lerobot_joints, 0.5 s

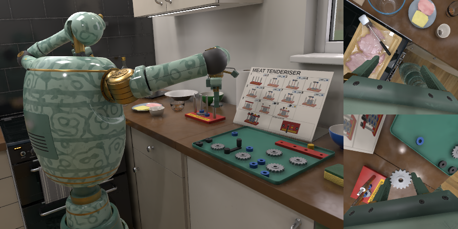R joints 119 54 -110 91 -111 106 -118, 517 -338 126, -1 0 -100, -88 -48 1, 54. L joints 163 77 -113 131 159 -128 99, 336 330 284, 29 0 -96, 0 -100 0, 110. Torso joints 320. Base. Camera -594 -989 446, 74 61 -27, 62 -78 -6
{"right_j1.pos": 118.7, "right_j2.pos": 53.6, "right_j3.pos": -110.1, "right_j4.pos": 90.5, "right_j5.pos": -111.2, "right_j6.pos": 106.1, "right_j7.pos": -117.9, "right_grip.pos": 49, "left_j1.pos": 163.5, "left_j2.pos": 77.3, "left_j3.pos": -113.0, "left_j4.pos": 130.9, "left_j5.pos": 159.3, "left_j6.pos": -127.6, "left_j7.pos": 99.4, "left_grip.pos": 100, "t1.pos": 319.8, "forward.pos": 0.0, "left.pos": 0.0, "turn_left.pos": 0.0}

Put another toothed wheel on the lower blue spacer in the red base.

{"right_j1.pos": 116.1, "right_j2.pos": 31.4, "right_j3.pos": -107.2, "right_j4.pos": 65.5, "right_j5.pos": -108.0, "right_j6.pos": 109.6, "right_j7.pos": -113.7, "right_grip.pos": 44, "left_j1.pos": 163.4, "left_j2.pos": 77.4, "left_j3.pos": -113.0, "left_j4.pos": 130.8, "left_j5.pos": 159.3, "left_j6.pos": -127.5, "left_j7.pos": 99.3, "left_grip.pos": 100, "t1.pos": 319.8, "forward.pos": 0.1, "left.pos": 0.1, "turn_left.pos": 0.0}
